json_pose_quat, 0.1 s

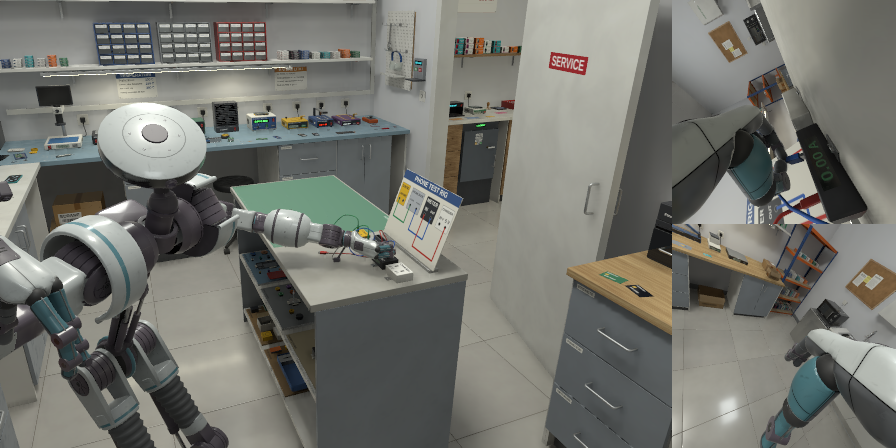R 387 -557 1402, 0 0 -100, 100 0 0, 119, tips 21 -14 152, 30 130 154, 6 130 155. L 468 824 978, 69 71 -13, -72 68 -8, 0, tips 21 -47 134, 28 -64 136, 9 -56 78. Base. Camera 996 -939 1825, -37 85 -38, 92 40 0
{"right": {"position": [0.387, -0.557, 1.402], "rotation": [0.000, -0.707, -0.708, -0.002], "gripper": 0.119, "thumb": [0.021, -0.014, 0.152], "index": [0.030, 0.130, 0.154], "middle": [0.006, 0.130, 0.155]}, "left": {"position": [0.468, 0.824, 0.978], "rotation": [0.616, -0.323, 0.680, 0.232], "gripper": 0.000, "thumb": [0.021, -0.047, 0.134], "index": [0.028, -0.064, 0.136], "middle": [0.009, -0.056, 0.078]}, "base": [0.000, 0.000, 0.000]}

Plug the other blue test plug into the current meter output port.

{"left": {"position": [0.463, 0.823, 0.977], "thumb": [0.025, -0.058, 0.128], "index": [0.030, -0.054, 0.129]}}
